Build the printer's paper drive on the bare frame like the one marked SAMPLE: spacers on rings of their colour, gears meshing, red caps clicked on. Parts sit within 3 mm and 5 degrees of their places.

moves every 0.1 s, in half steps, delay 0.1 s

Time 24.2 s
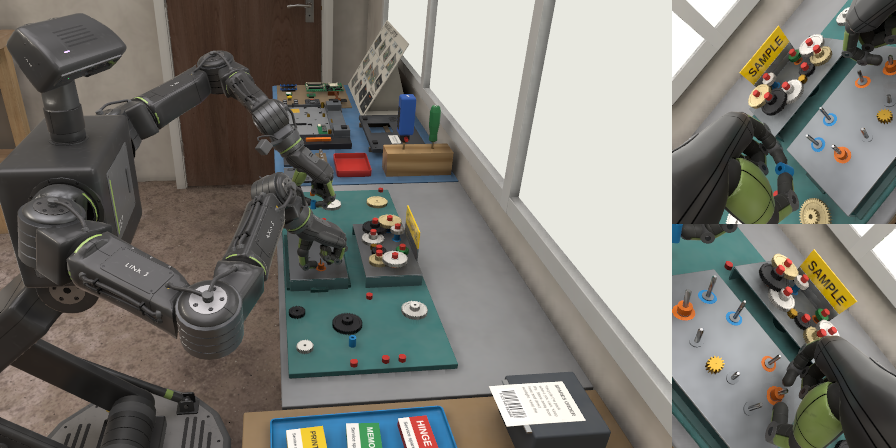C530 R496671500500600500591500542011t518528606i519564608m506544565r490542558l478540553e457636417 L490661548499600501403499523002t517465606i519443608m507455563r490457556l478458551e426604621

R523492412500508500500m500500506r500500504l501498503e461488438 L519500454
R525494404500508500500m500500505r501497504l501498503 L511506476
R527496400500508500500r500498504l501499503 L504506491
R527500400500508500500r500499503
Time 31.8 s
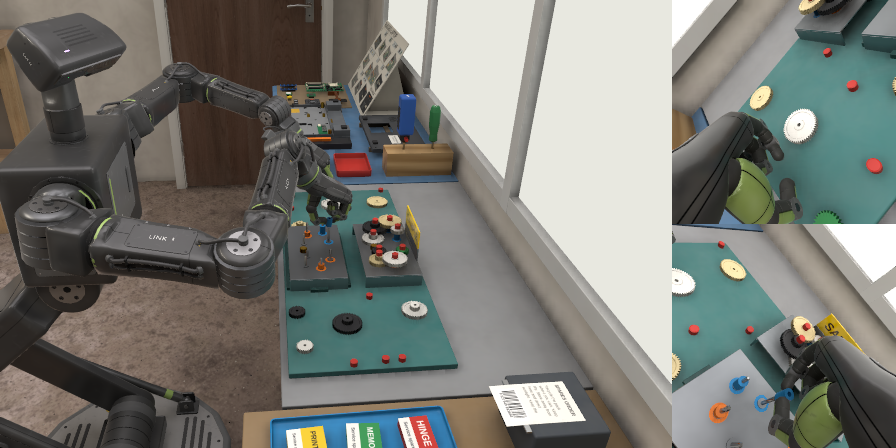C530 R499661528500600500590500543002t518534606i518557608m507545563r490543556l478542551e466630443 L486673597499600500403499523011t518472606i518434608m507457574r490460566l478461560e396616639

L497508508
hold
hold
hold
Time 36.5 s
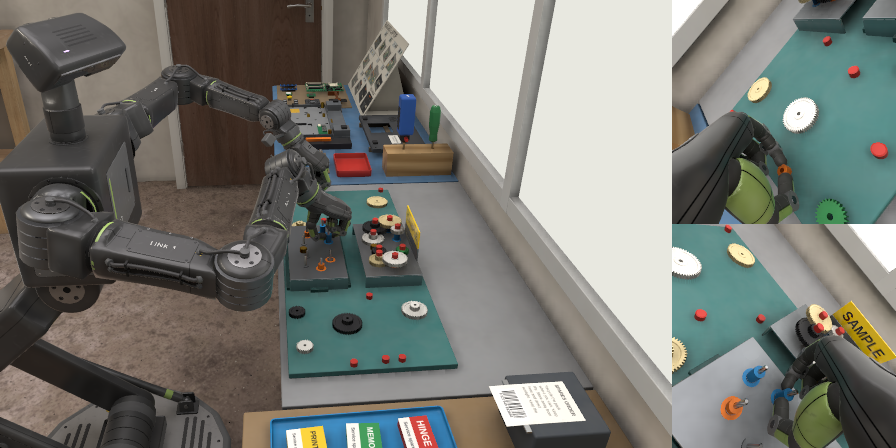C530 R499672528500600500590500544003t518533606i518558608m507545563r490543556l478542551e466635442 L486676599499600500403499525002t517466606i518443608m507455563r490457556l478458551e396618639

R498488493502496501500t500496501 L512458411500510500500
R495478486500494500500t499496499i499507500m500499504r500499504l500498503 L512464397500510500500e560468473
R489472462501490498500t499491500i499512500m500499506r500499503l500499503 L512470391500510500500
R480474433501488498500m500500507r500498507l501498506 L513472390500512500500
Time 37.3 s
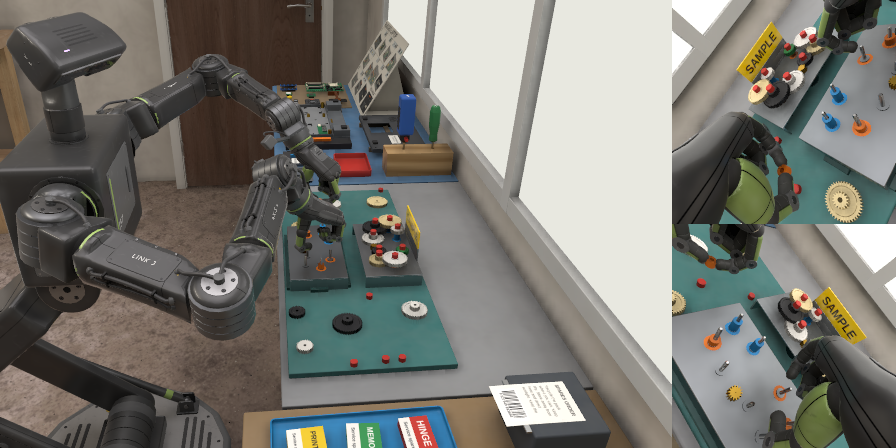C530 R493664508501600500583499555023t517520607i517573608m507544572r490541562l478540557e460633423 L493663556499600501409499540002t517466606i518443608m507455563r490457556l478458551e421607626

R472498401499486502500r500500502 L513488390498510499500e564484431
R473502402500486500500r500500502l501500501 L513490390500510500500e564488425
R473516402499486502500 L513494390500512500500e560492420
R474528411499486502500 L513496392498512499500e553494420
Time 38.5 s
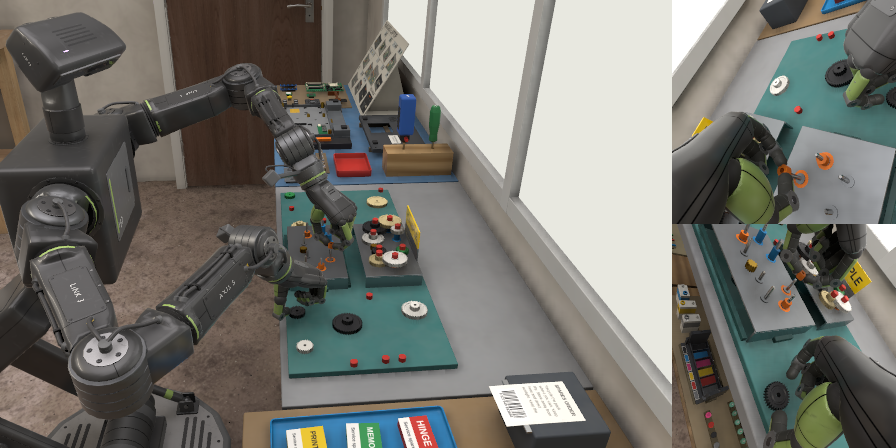C530 R484677473500600500569500572023t516521606i517573608m507543574r490541566l478539560e432635389 L500665512500600501417500555002t517466606i518443608m507455563r490457556l478458551e446604593

hold
hold
R499496504 L498498503
R498496506 L498498506
R498498506
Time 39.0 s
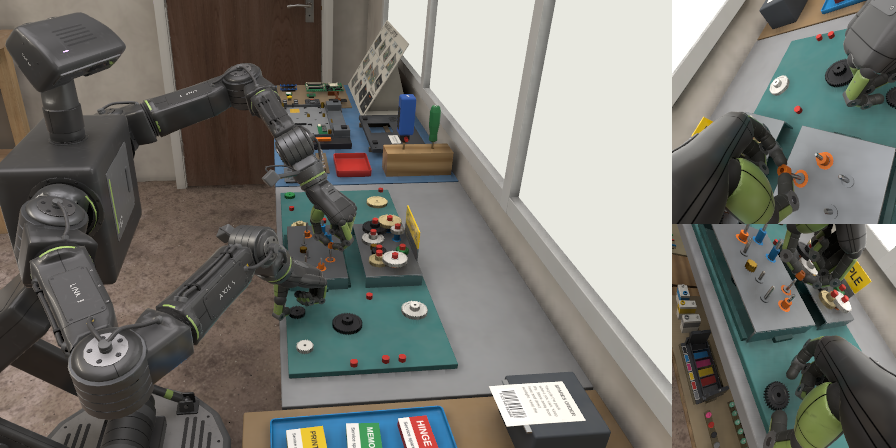C530 R484677473500600500569500572023t516521606i517573608m507543574r490541566l478539559e432635389 L500665512500600501417500555002t517466606i518443608m507455563r490457556l478458551e446604593

R498498503
hold
hold
R497502500 L497500500
R497506500 L496502499
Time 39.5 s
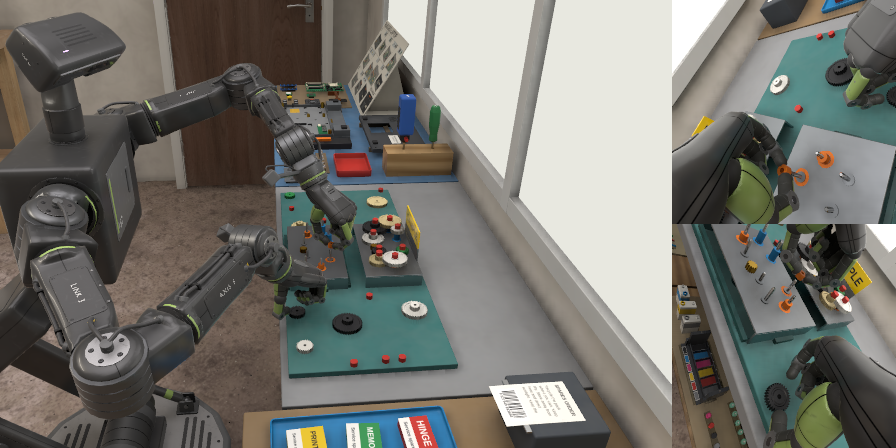C530 R484677473500600500569500572023t516521606i517573608m507543574r490541566l478539559e432635389 L500665512500600501417500555002t517466606i518443608m507455563r490457556l478458551e446604594

R499510502 L496504499
R499510502 L497504500
R498508503 L498506503
R499506502 L498508503
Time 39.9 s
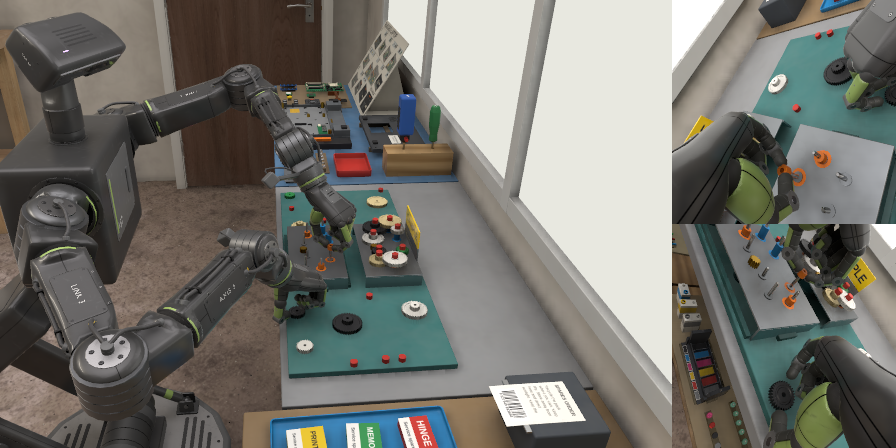C530 R484679473500600500569500572023t516521606i517573608m507543574r490541566l478539559e432636389 L500666512500600501417500555002t517466606i518443608m507455563r490457556l478458551e446605593

hold
hold
Rt501505500i500495500
hold
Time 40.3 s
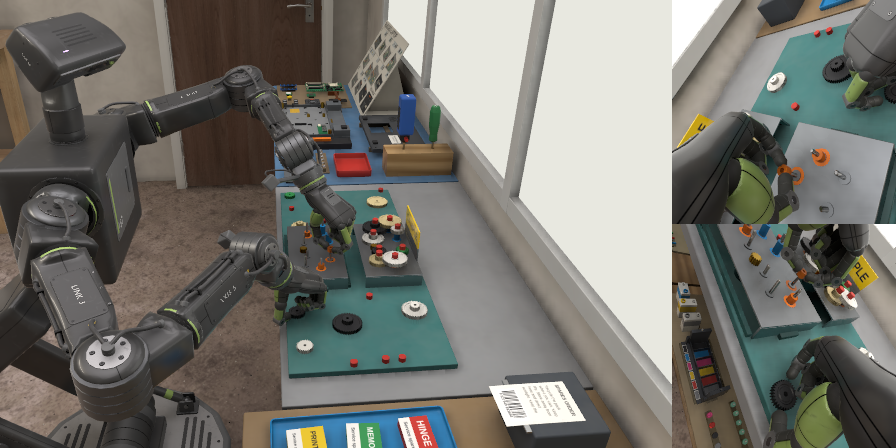C530 R484680473500600500569500572023t516521606i517573608m507543574r490541566l478539560e432637389 L500667512500600501417500555002t517466606i518443608m507455563r490457556l478458551e447605594

Ri501495500
Ri501495500
Rt500501500i500495500
Rt500499500i500499499
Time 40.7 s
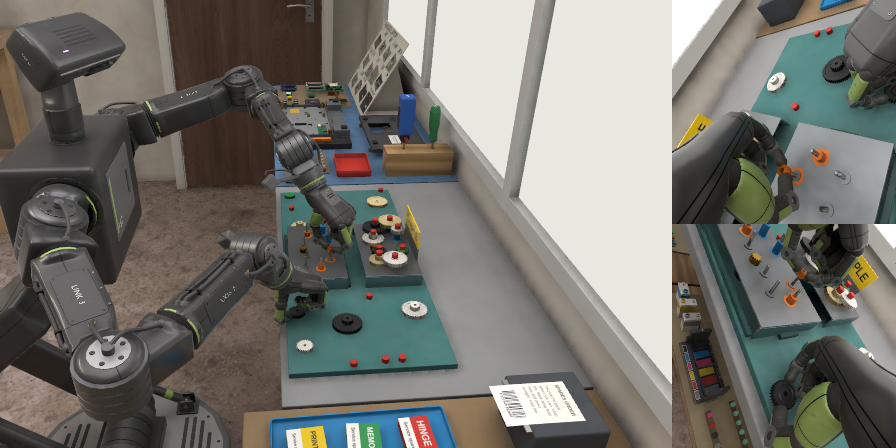C530 R484680473500600500569500572015t517525606i518567608m507543574r490541566l478539559e432637389 L500667512500600501417500555002t517466606i518443608m507455563r490457556l478458551e447605594

Rt500500499i500498498
Rt500503499i501497498m500500497r500500498l501500498
Rt500505498i501495498r500500497
Rm500500497l501501497
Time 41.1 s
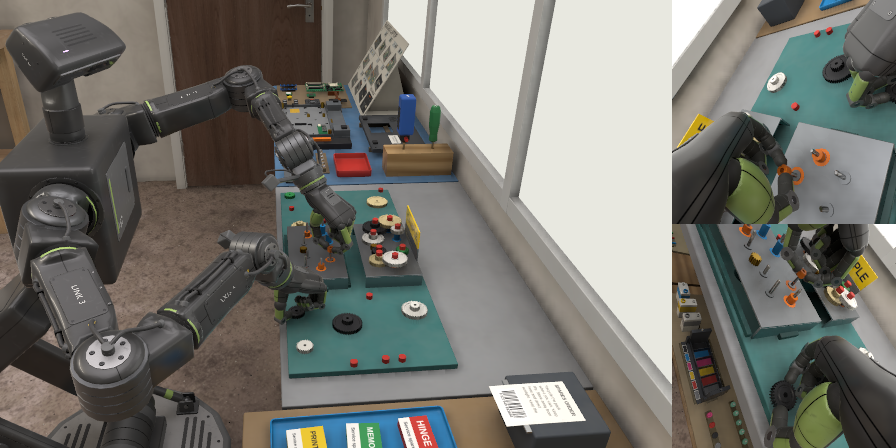C530 R484680473500600500569500572014t517525606i518566607m507543572r490541565l479539559e432637389 L500667512500600501417500555002t517466606i518443608m507455563r490457556l478458551e447605594

Rt501506498i501494498m500500497r500500497
Rm500500497r500500497l501500498
Ri501493498m500500497l500500498
Rm500500497r500500497l500500498 L499500502
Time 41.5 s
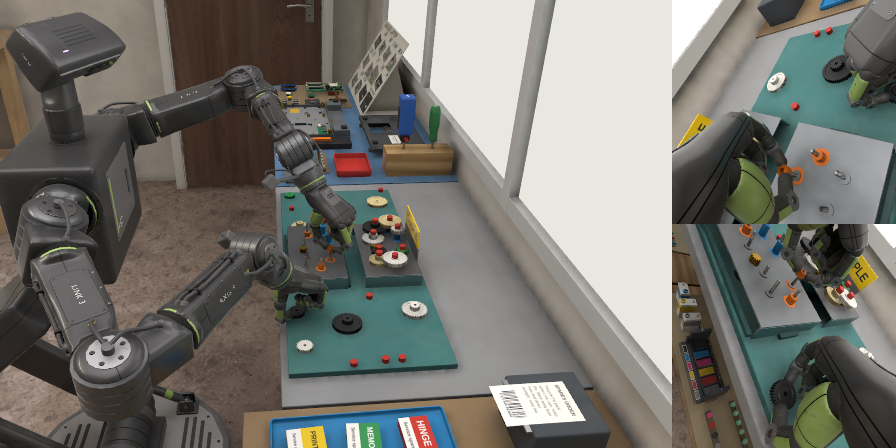C530 R484680473500600500569500572013t517527606i518566607m507543569r490540561l479540556e432636389 L500667512500600501417500555002t517466606i518443608m507455563r490457556l478458551e447605594

L499506502
Rm500500497r500501497l500501498 L497514500
L496518502
L498516503
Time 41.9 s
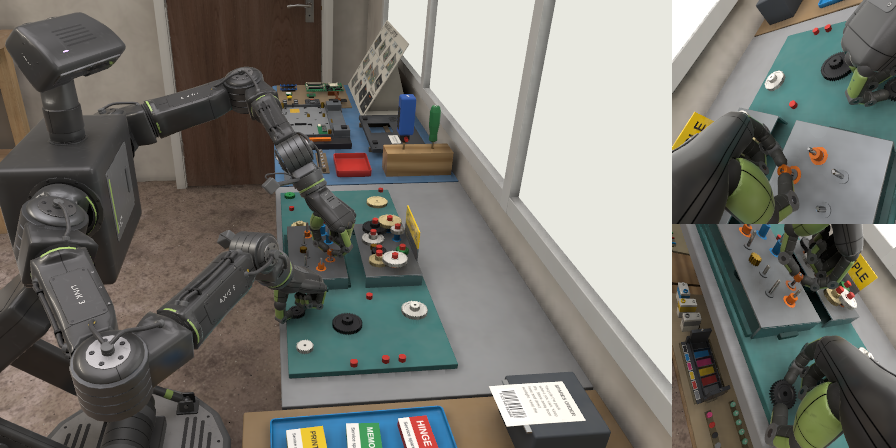C530 R484680473500600500569500572013t517527606i518566608m507543565r490541558l479540553e432636389 L500669512500600501417500555002t517466606i518443608m507455563r490457556l478458551e447606593

Rm500501498r500501498l500501498 L499512502
L499506502t500496498i501505497
Lt500499499i500502499
Lt500501500i500499500
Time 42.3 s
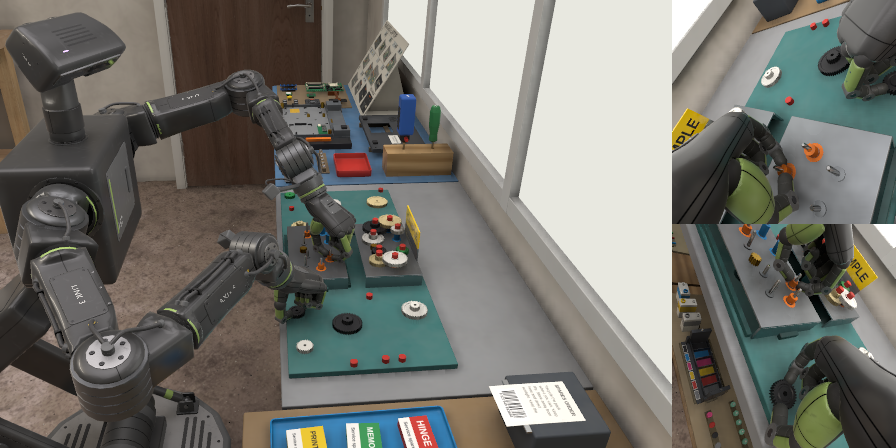C530 R484680473500600500569500572013t517527606i518566608m507544563r490542556l478542551e432636389 L500672512500600501417500555002t517466606i518443608m507455563r490457556l478458551e447608593

Lt500504501i500497500
Rm500501500r499501500 Lt500506501i499495500
hold
Lt500500499i499496500m500501504r500501502l500501501
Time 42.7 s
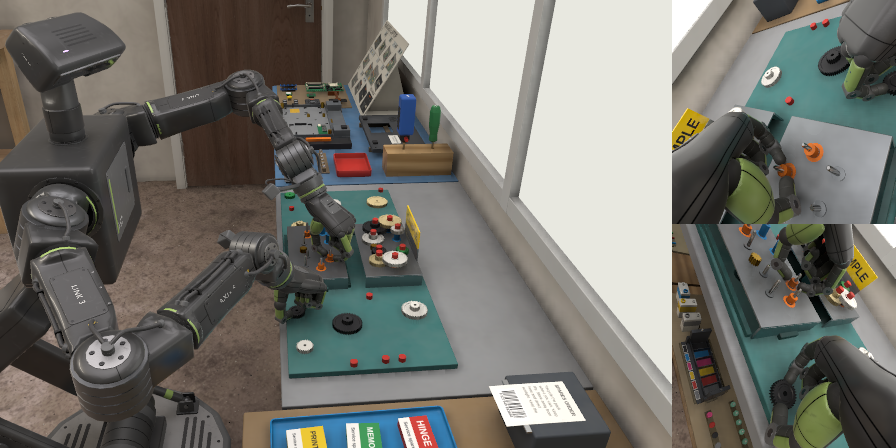C530 R484680473500600500569500572013t517527606i518566608m507544563r490542556l478542551e432636389 L500672512500600501417500555007t517469607i518440608m507455563r490457556l478458551e447608593

Lm500502507r500502506l501502505
Lt500498500m500502508r500501504l500502504
Lm499500506r501503504l501502504
Lm499499504r501502504l501501504
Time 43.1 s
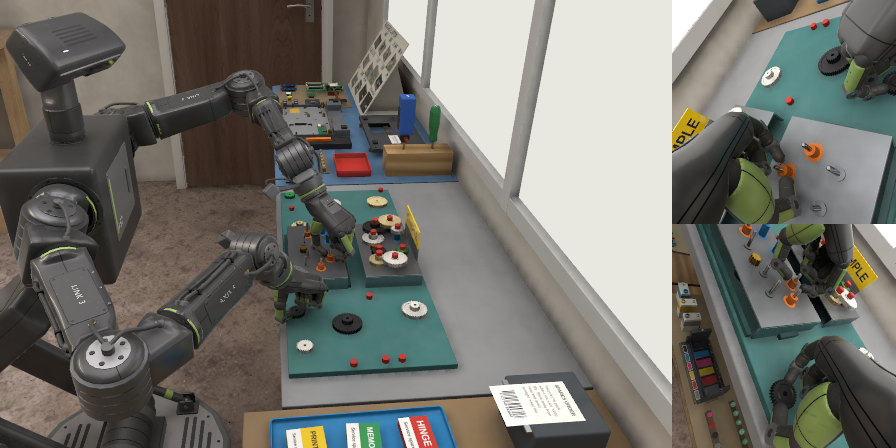C530 R484680473500600500569500572014t517527606i518566608m507545563r489543556l478542551e432636389 L500672512500600501417500555008t517469606i518436608m507457570r490459560l478460555e447608593

L496488502500496500500m500499503e498486496
R496496502 L496474505500490500500t500505500i500496499m500500502r500500502l500499503
R496488502 L491456518500482500500r500500502l500500502
R499476504500498500500 L482448537500476500500r499499501
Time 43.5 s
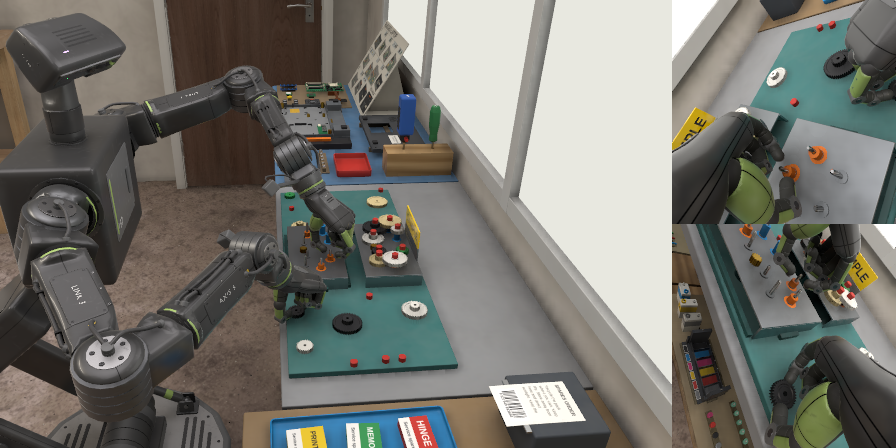C530 R484680473500600500569500572014t518527606i518566608m507545563r489543556l478542551e432637389 L499668513500600501414500551011t517472607i517434608m506456574r491461564l479461559e447606593

R500460520500494500500 L473452560500472500500r500499501
R502448541500492500500 L467466578500472500500r500499501
R503448562499492502500 L464482585502472501500e458480559
R505454576499492502500 L463496590500472503500e454488561
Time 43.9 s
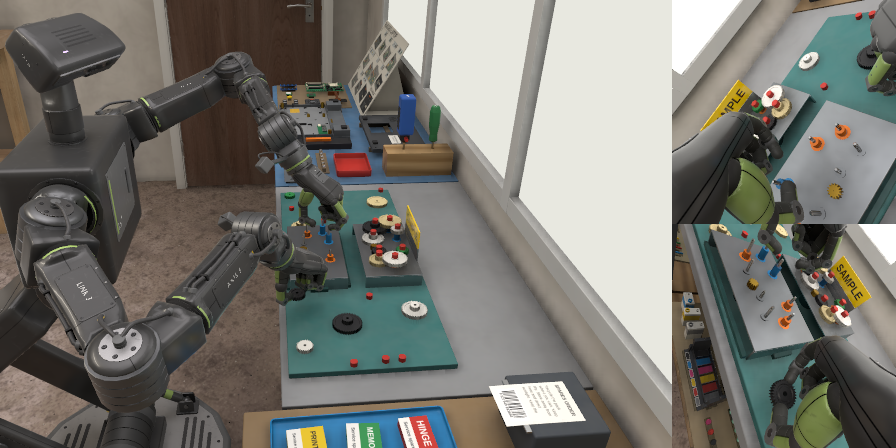C530 R485671479500600501566500575014t518527606i518566608m507545563r489543556l478542551e436635392 L494660526500600500405500532015t517474606i517432607m506457574r490460566l479461560e440600602

R508464583500492500500 L464506588500472500500e454498558
R507472588500492500500 L462516587502474501500e455508556
R506480589500492500500 L463526582502474501500e458514553
R505488586500492497500 L465536576502472501500e462520547
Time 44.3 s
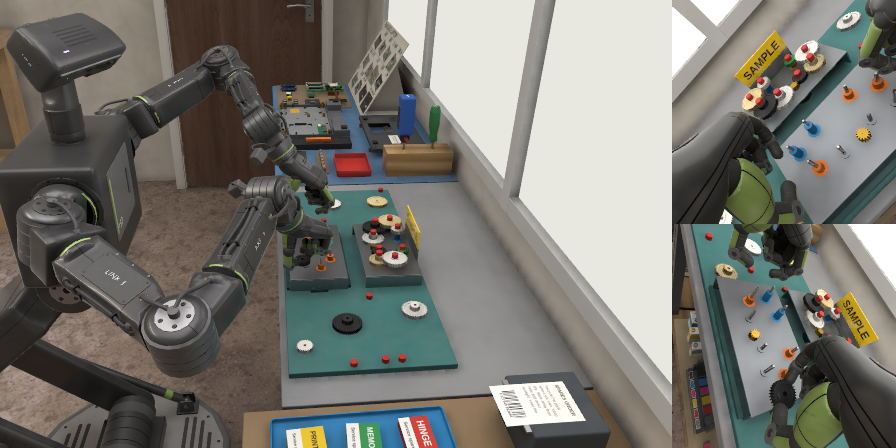C530 R486664497499600500561501579014t518527606i518566608m507545563r489543556l478542551e450634405 L486662545500600500401500512015t517474606i517432607m506457574r490460566l479461560e430599615

R506502575500492497500 L472542561500472500500e474522531
R504512558501492498500 L480542543500474500500
R502516534 L489534522502482501500
R500518513502498501500 L495524506502488501500
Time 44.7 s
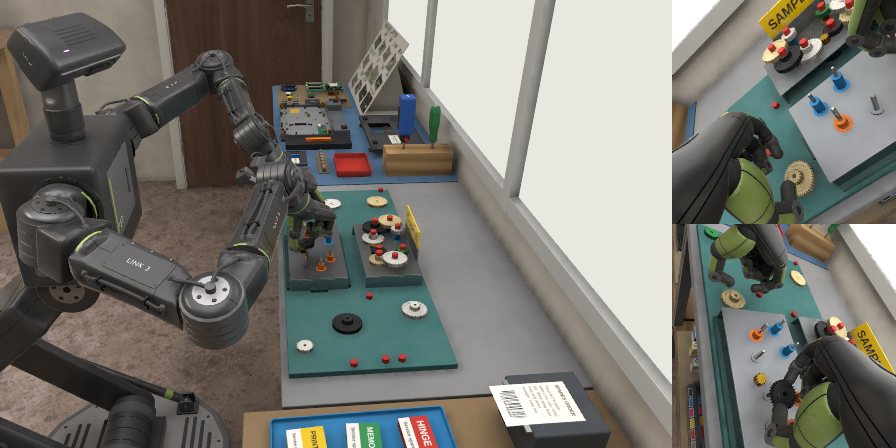C530 R488665512500600500556500583014t518527606i518566608m507545563r489543556l478542551e458634419 L480671557500600500400500492015t517474606i517432607m506457574r490460566l479461560e424604622

R499510502500498500500 L497512498
hold
hold
hold
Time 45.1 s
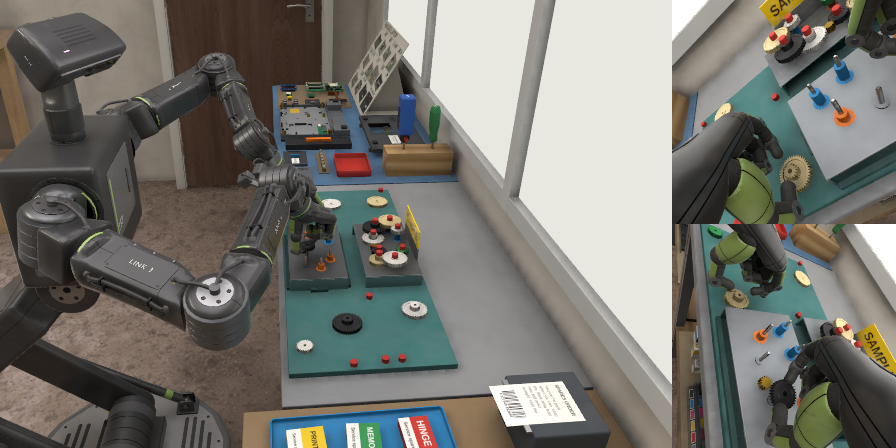C530 R488668513499600500556501583014t518527606i518566608m507545563r489543556l478542551e459636421 L480674557499600500401500489015t517474606i517432607m506457574r490460566l479461560e425605622

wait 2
R500498497
L500498497
R498498496
Rt499505498i501493498
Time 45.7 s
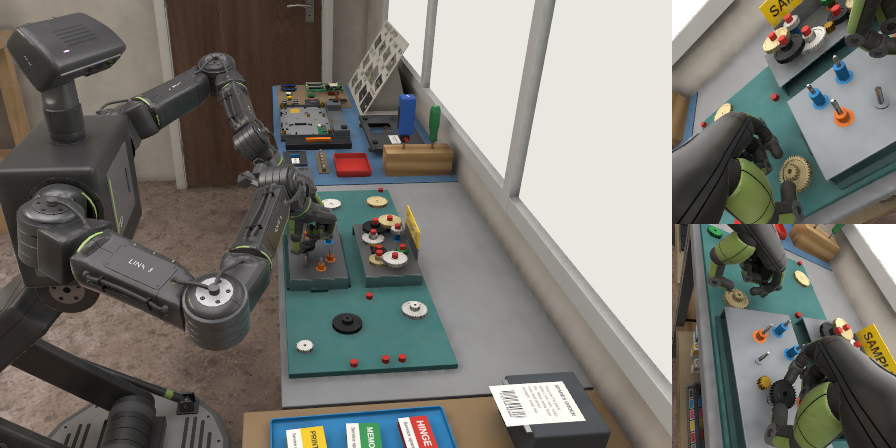C530 R488667513499600500556500583014t518527606i518566608m507545563r489543556l478542551e459636420 L480674557499600500401499489015t517474606i517432607m506457574r490460566l479461560e425605622

R498498499
hold
R498500499 L498500499
R498502499 L498504499
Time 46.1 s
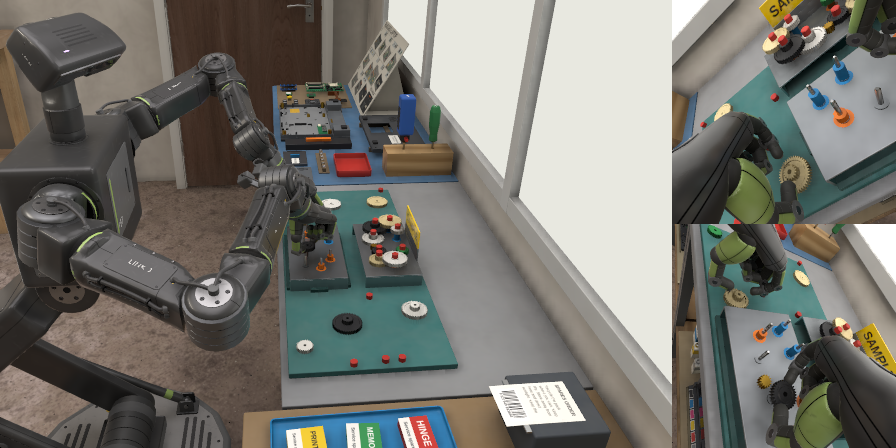C530 R488667513499600500556500583013t516527607i518566608m507545563r489543556l478542551e459636420 L480674557499600500401499489015t517474606i517432607m506457574r490460566l479461560e425605622

R498504499 L498508499
R498504499 L498512499
R498506499 L498510499
R498508499 L498506499
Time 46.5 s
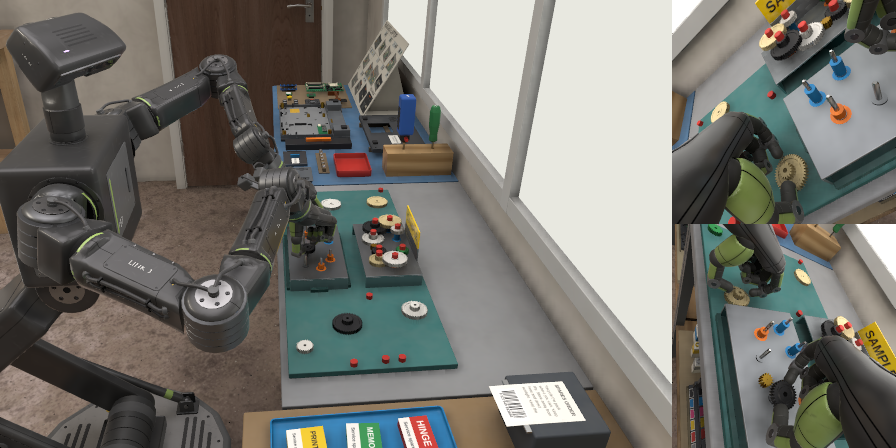C530 R488669512499600500556500583013t516527607i518566608m507545563r489543556l478542551e459636420 L480676556499600500401499489015t517474606i517432607m506457574r490460566l479461560e426606621

R498506499 L498504499
hold
hold
Lt500495500i500505500
hold
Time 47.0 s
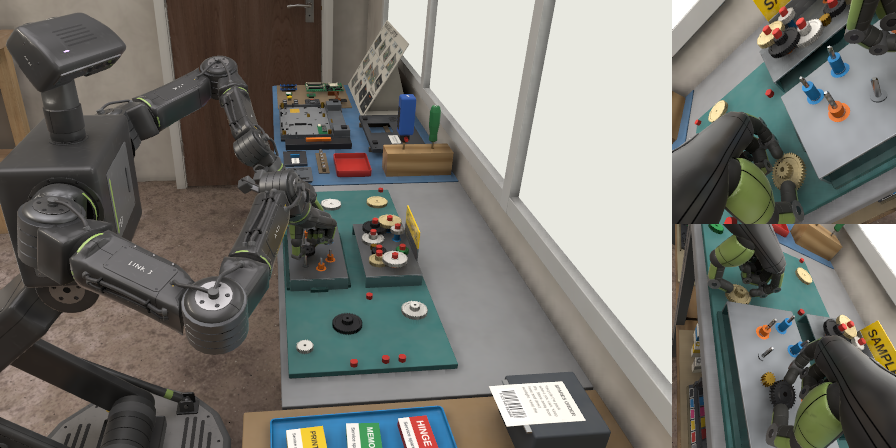C530 R488670513499600500556500583013t516527607i518566608m507545563r489543556l478542551e458637420 L480677556499600500401499489015t517474606i517432607m506457574r490460566l479461560e426607621

hold
Lt500498500i501505500
hold
Lt500498500i501505500
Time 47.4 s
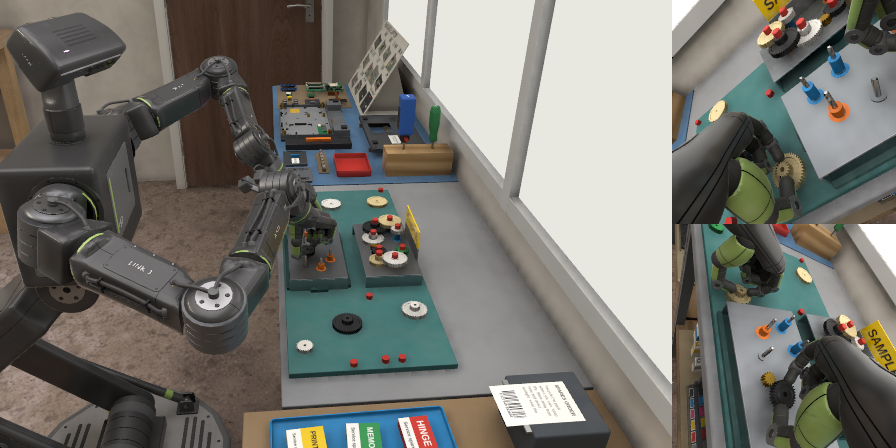C530 R488670513499600500556500583013t516527607i518566608m507545563r489543556l478542551e458637420 L480677556499600500401499489007t518469607i518437608m506457574r490460566l479461560e426607621

Lt500497500i500505500
Li500502500
Lt500500499i500501499
Lt501498497i501503497m500500498r500500498l500499498
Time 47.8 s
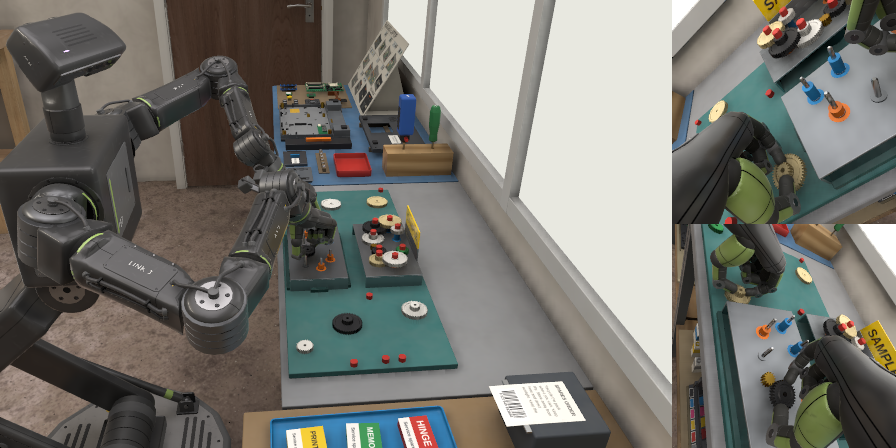C530 R488670513499600500556500583013t516527607i518566608m507545563r489543556l478542551e458637420 L480677556499600500401499489004t517468607i518441608m506457574r490460566l479461560e426607621

Lt501496497i501506497m500500497r500500497l501500497
Lm500500497l501500497
Lt500495498i501506498m500500497r500500497l501500497
Lm500500497r500500497
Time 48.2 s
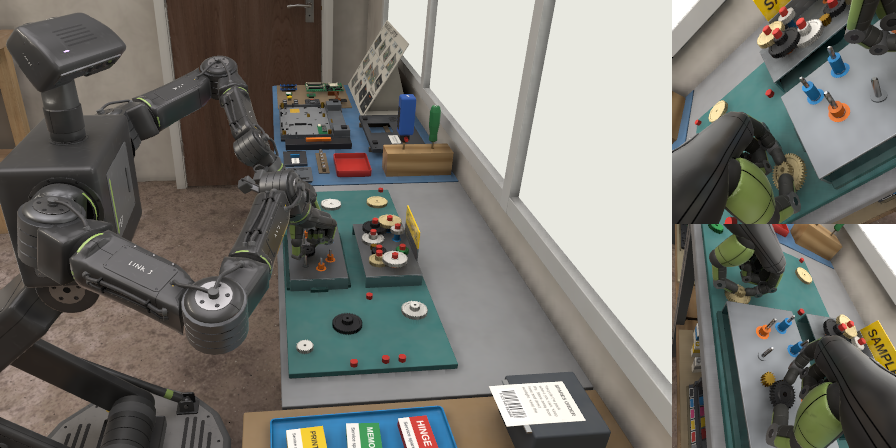C530 R488670513499600500556500583013t516527607i518566608m507545563r489543556l478542551e458637420 L480677556499600500401499489003t518467606i519442607m506457571r491460563l479461557e426607621

Li501506497m500500497l500500498
R498500499 Lt500495498i501507497m500500497r499500497l500500498
R498506499 Lt500496498i501506497m500500497l500500498
R498512499e498502496 Lt500498499i501504498m500500497r500499497l500499498
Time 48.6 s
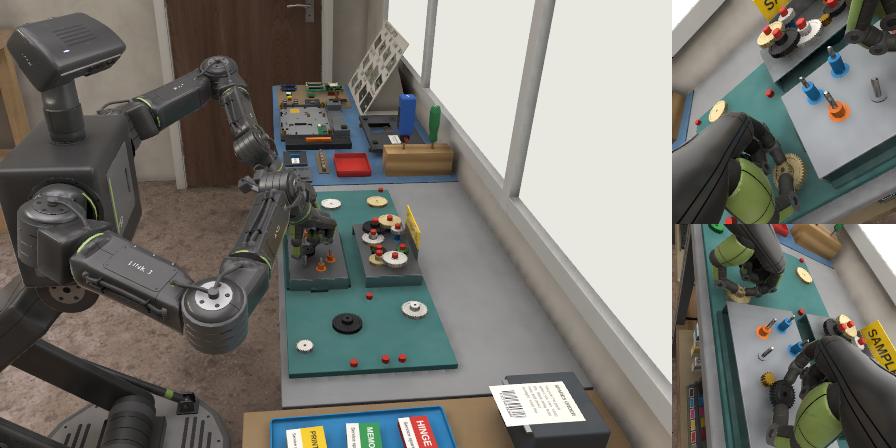C530 R488670513499600500556500583013t516527607i518566608m507545563r489543556l478542551e458637420 L480677556499600500401499489003t518467606i519441608m506457568r490460560l479461554e426607621

R498510499e498502496 Lt500499499m500499498r500499499
R498506499t501504498i501495498e500498500 Lm500499500r500498500l500499500
Rt500501499i500498499
Rt500499500i500501500
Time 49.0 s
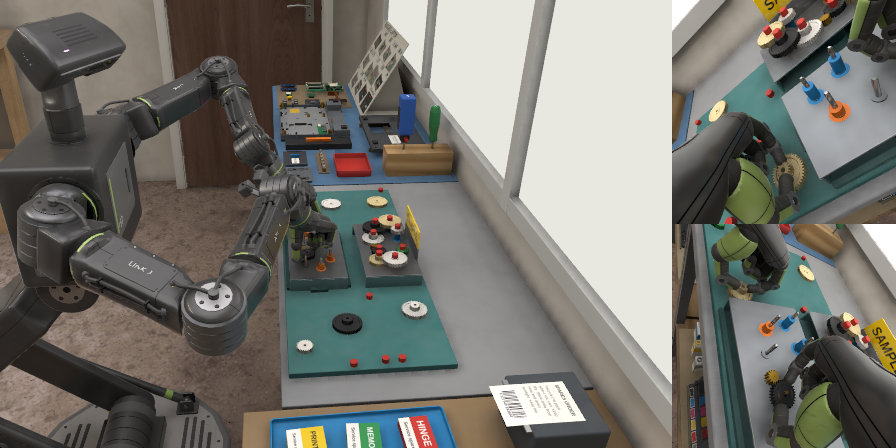C530 R488672513500600500556500583013t517527607i518566608m507545563r489543556l478542551e458637420 L480677556499600500401500489003t518467606i519441608m506456565r490459558l479460553e426607621

Rt499496501i499503500
Rt499494502i500505500
Rt499495501
Rt500498499i500503500m500499503r500499502l500499502
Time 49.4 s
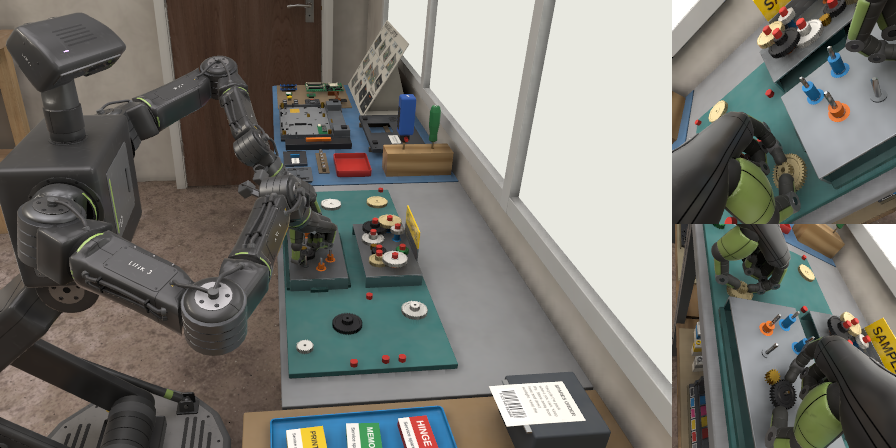C530 R488673513499600500556501583019t516524607i517569608m507545563r489543556l478542551e458637419 L480677556499600500401499489003t518467606i519441608m506455566r490458559l478459553e426607621

Rm500500506r501497503l500499503
Rt501501499m500500506r500498506l501497504
Rm500500506r500499504l501499505
R498496499m500499505r500500503
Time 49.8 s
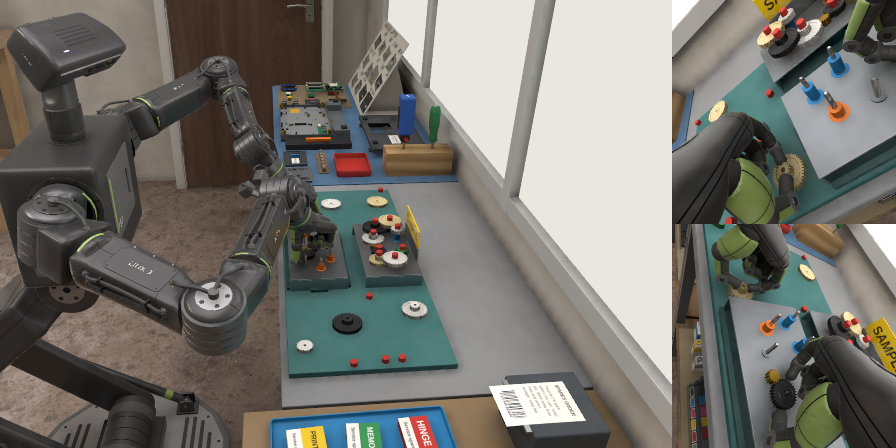C530 R488673513499600500556500583022t516522607i517572608m507545568r490540559l478540554e458637419 L480677556499600500401499489003t518467606i519441608m506455566r490458559l478459553e426607621

R498484499m500499504r500500502l500500503
R498468499500502500500r500500502
R501442498500506500500r500500502l500500502
R508424493500512500500t500502500i500499499m500500501r500500503
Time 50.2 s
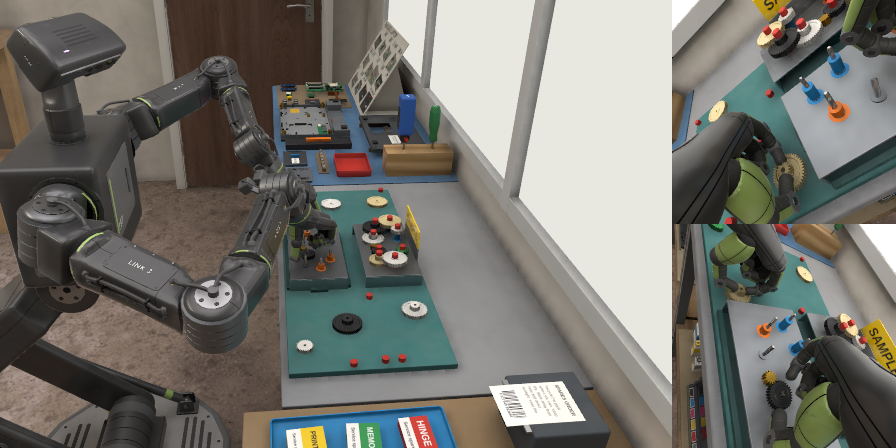C530 R488670512499600500556500583021t517522606i517572608m507544573r490540563l478539558e459636420 L480677556499600500401499489003t518467606i519441608m506455566r490458559l478459553e426607621

R531424476500518500500t500503499i500497498m499500500r500500501
R557438458500524500500t500503500i500497500m500500501r500500501 L497496500
R578466443500526500500t500501500i500498500m499500500l501500500 L498486499
R585494436500528500500t500503499i500496499m500500497r500501498l501500498 L498472496500498500500
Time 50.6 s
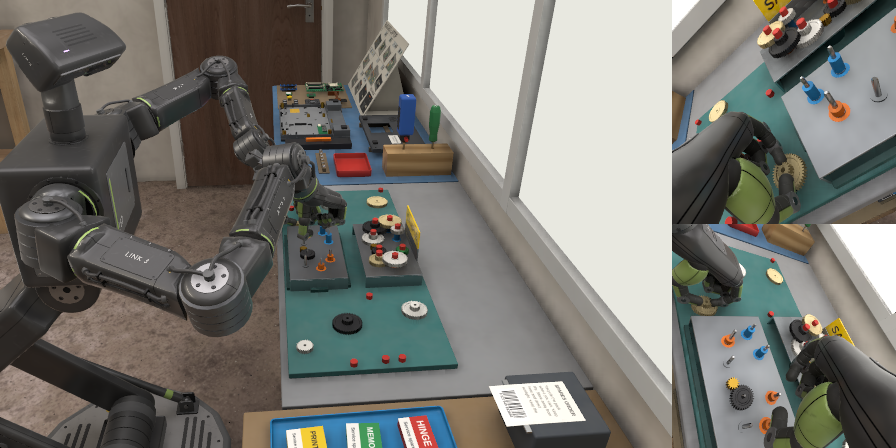C530 R495655508499600500566500575017t517524606i517569607m506544574r490540565l478539559e459628419 L480677557499600500401499489003t518467606i519441608m506455566r490458559l478459553e426607621

R586516435500528500500t500499500i500499500m500500501r500500501l501500500 L498450489500488500500
R585526436501528498500t500502499i500497499m500500499r500500499l500500499 L501434476500480500500e517456468
R584534438500528497500t500499501i499502501m500500502r500500502l500500501 L504434451500474500500i500504498m500500501r500500501l500500501e537448440
R583538440498526499500i500501501r500500501 L508444426500470500500t499498499
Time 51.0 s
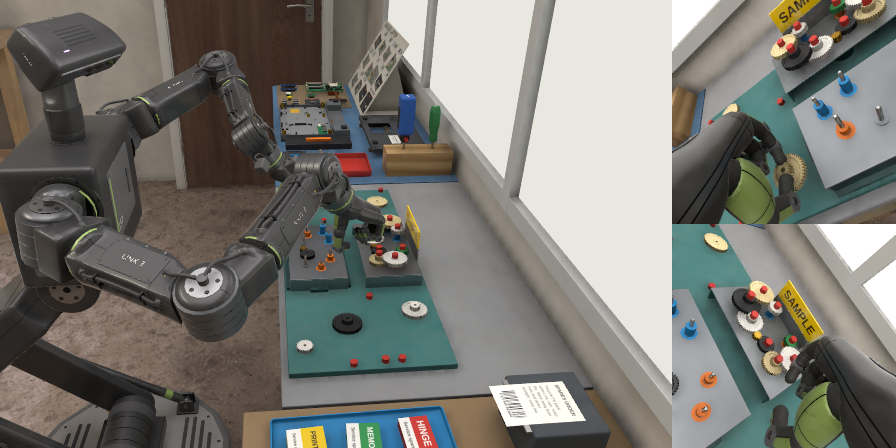C530 R512656496499600500579501562015t517526606i517567607m506543573r490540565l479539559e458629417 L480669555499600500401500483003t518467606i519441608m506455566r490458559l478459553e427602619

R582544441500526500500 L507456410502470501500m500501500r500500499l501500500
R579548444501528498500 L508468406502470501500t500497499i501505498m500500499l500500499
R566546452500528497500e506510512 L508478403500470500500t500496498i501506497m500500498r500499498l500499498e550478383
R549542464500526497500 L508488403500470500500m500499498r500499498e542484381
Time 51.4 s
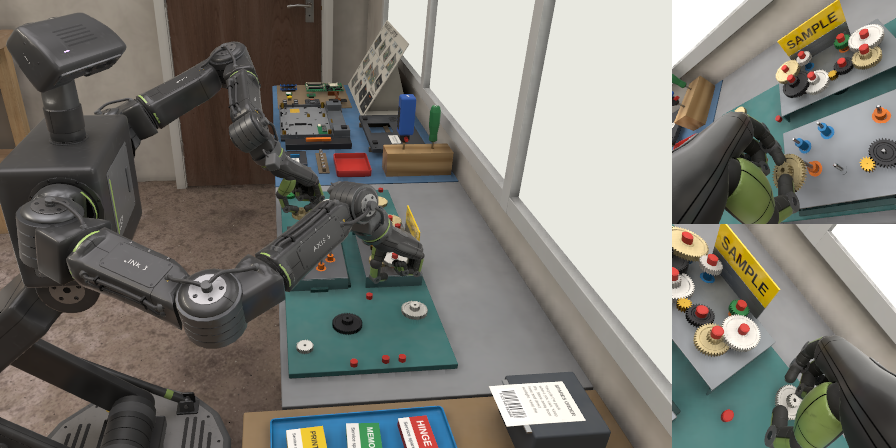C530 R532667481499600500591501542016t517525607i517568608m506543574r490540566l479539559e458632418 L483658536499600501409499459003t517467606i518441608m506456566r490458559l479459553e440593598

R530530480500520497500 L508496403501470498500t500495497i501507496m500499498l500499498
R514522491498512499500 L506504405501470498500t501495498
L506512419498470499500m500500499r499500499
R500500500 L504520441498472499500
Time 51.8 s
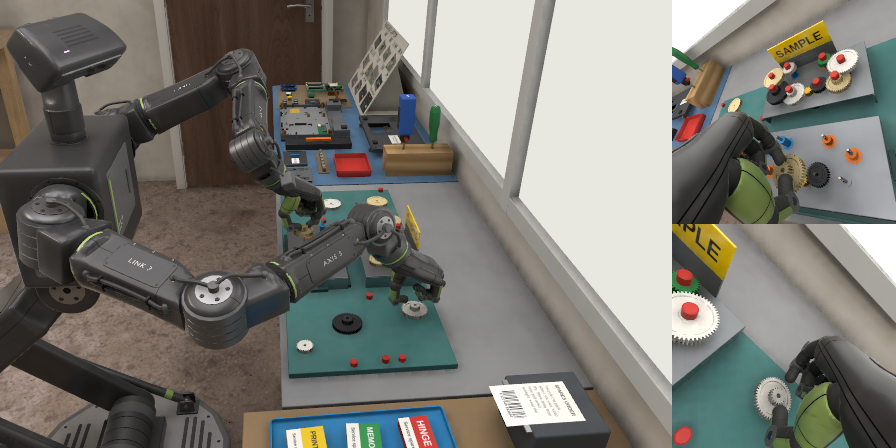C530 R540675476499600500596501528016t517525607i517568608m506543574r490540566l479539559e459634420 L485657515499600501420500440003t517467606i518442608m506455564r490457557l478458551e448592572

L502522467498480499500e514536451
L499518484498488499500e512536477
L500510497
hold
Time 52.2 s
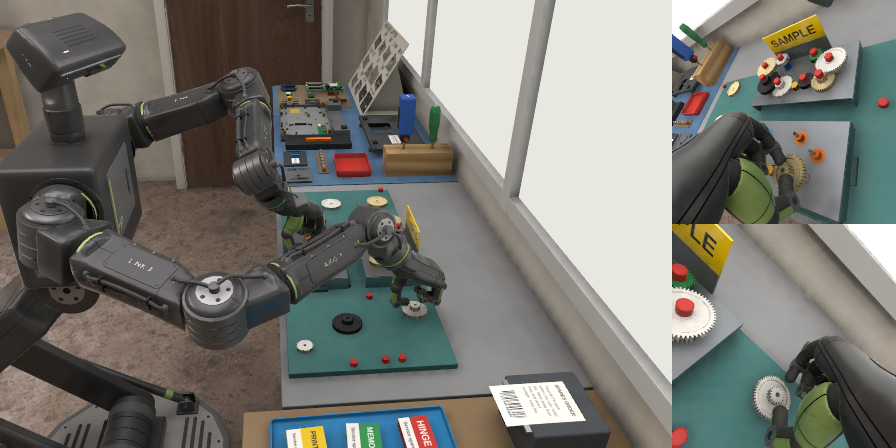C530 R540675475500600500596501528016t517525607i517568608m506543574r490540566l479539559e459634420 L486662506500600500431500428003t518467606i518442608m506455563r489457556l478458551e451599560

hold
hold
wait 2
R498498503 L498498503
R498498506 L496498505
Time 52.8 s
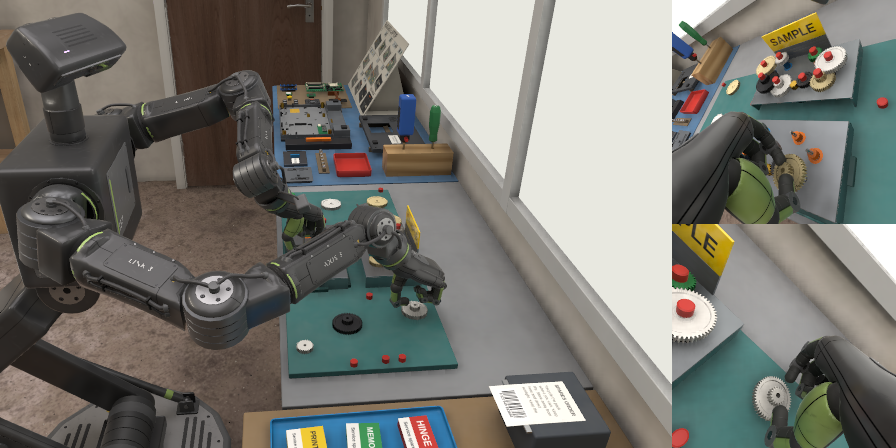C530 R540675475500600500596500528016t517525607i517568608m506543574r490540566l479539559e459634420 L486662506500600500431500428003t518467606i518442608m506455563r489457556l478458551e451599560

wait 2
R497496500
hold
R497498500
R497502500 Le504512498
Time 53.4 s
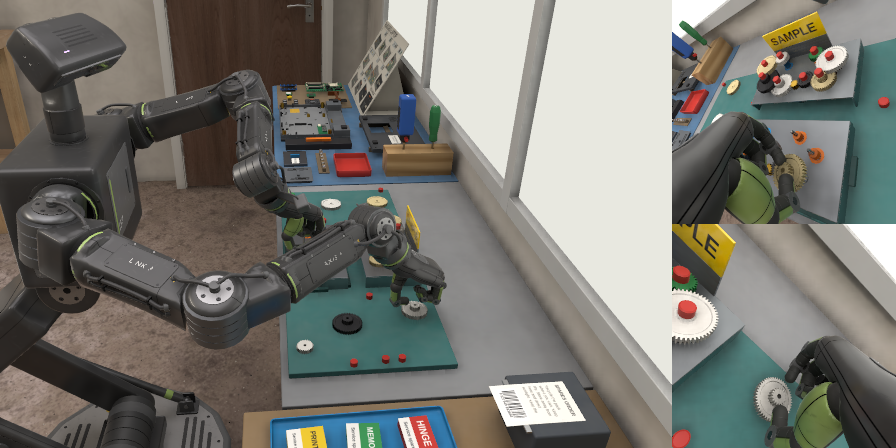C530 R540675476500600500596500528016t517525607i517568608m506543574r490540566l479539559e459634420 L486662506500600500431500428003t518467606i518442608m506455563r489457556l478458551e451599561

R497508500 L499502502
R499512502 L499506502e507522500
R499512502 L499506502e507522498
R499508502 L498506503
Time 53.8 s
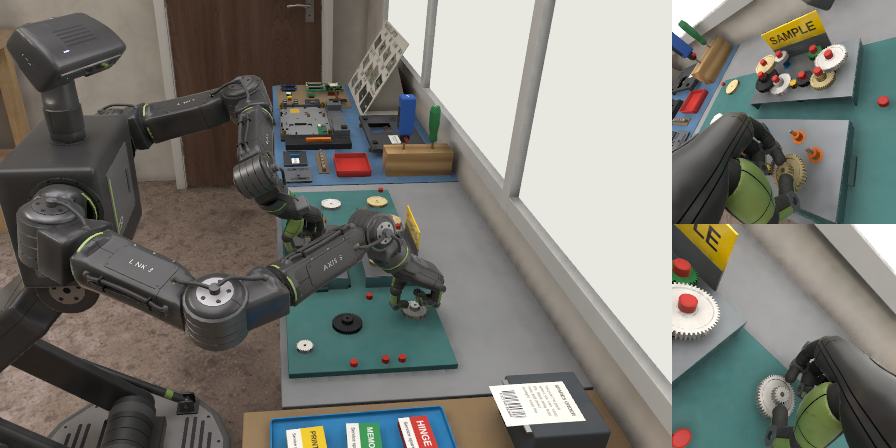C530 R540677476500600500596500528016t517525607i517568608m506543574r490540566l479539559e459635420 L486663506500600500431500428003t518467606i518442608m506455563r489457556l478458551e452602561

L498506503
hold
hold
R498498503t501505500i501495500
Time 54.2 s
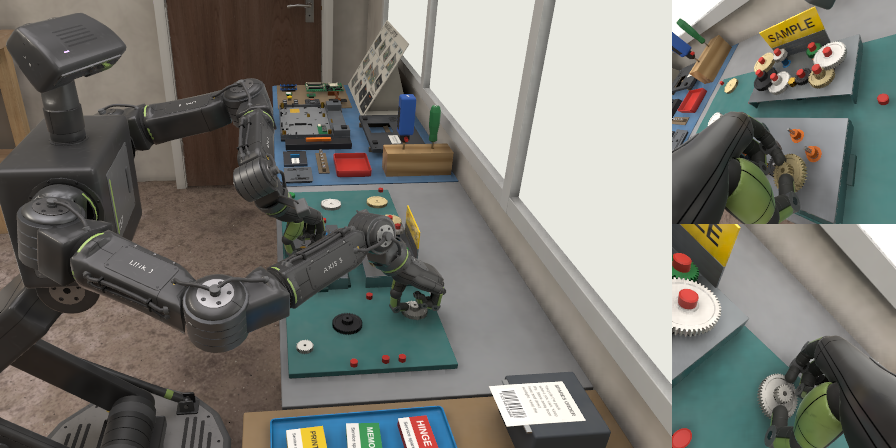C530 R540678476500600500596500528016t517525607i517568608m506543574r490540566l479539559e459636420 L486664506500600500431500428003t518467606i518442608m506455563r489457556l478458551e453604561

hold
Ri500495500
Rt500502500i500495500
Rt500501500i500495500
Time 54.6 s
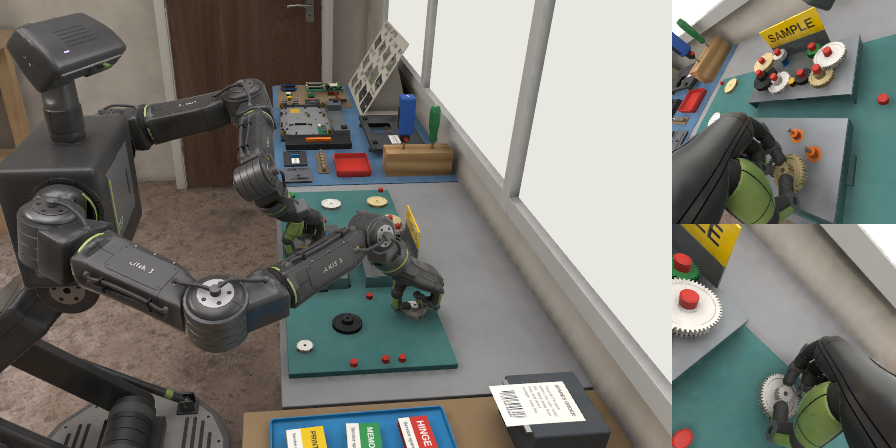C530 R540678476500600500596500528009t518530607i518563608m506543574r490540566l479539559e459636420 L486664506500600500431500428003t518467606i518442608m506455563r489457556l478458551e453604561

Rt500502500i501495500
Rt500503500i500499500
Rt500500499i500498499
Rt500502498i500496497m500500498r500500498l500500499
Rt501504497i501493496m500500497r500500497l500500497
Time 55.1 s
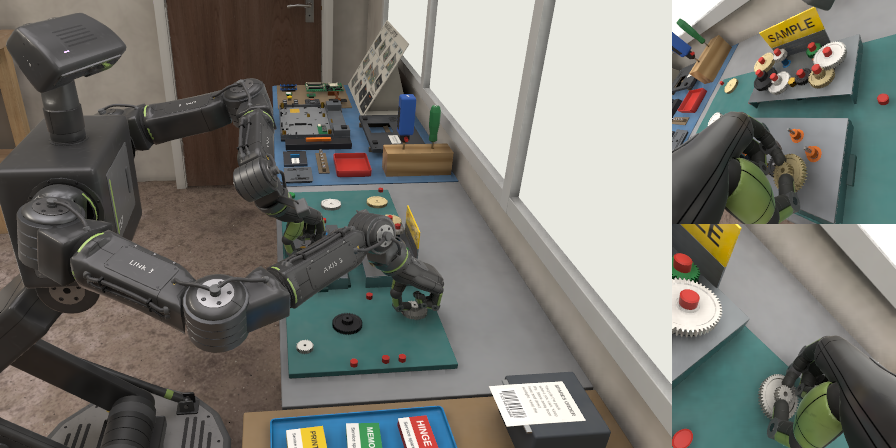C530 R540678476500600500596500528006t517531607i518560609m506543574r490540566l479539559e459636420 L486664506500600500431500428003t518467606i518442608m506455563r489457556l478458551e453604561

Rt501505498m500500497l501500497
Rt500505498i501493497m500500497r500500497
Rt500505498m500500497r500500497l501501498
Rm500500497l500500498
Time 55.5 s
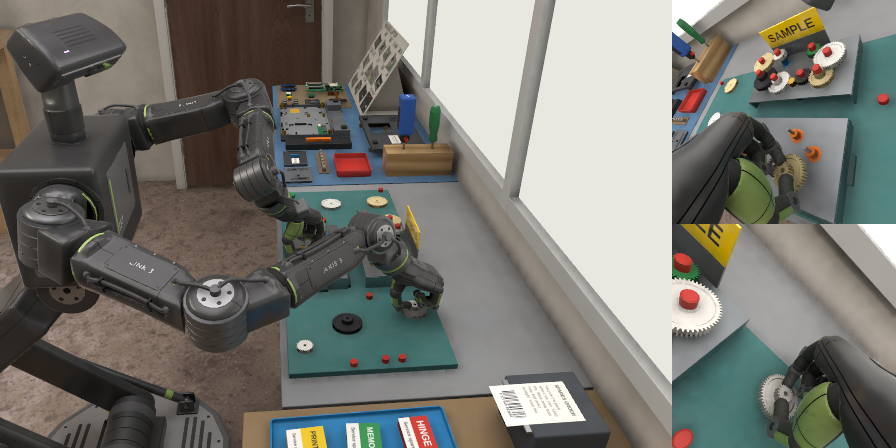C530 R540678476500600500596500528004t518532606i518559608m506544571r490540563l479540557e459636420 L486664506500600500431500428003t518467606i518442608m506455563r489457556l478458551e453604561

Rm500500497r500500497l500500498
Rm500500497l500500498
Rm500500497r500501497l500501498 L497506500
L497514500e506524499
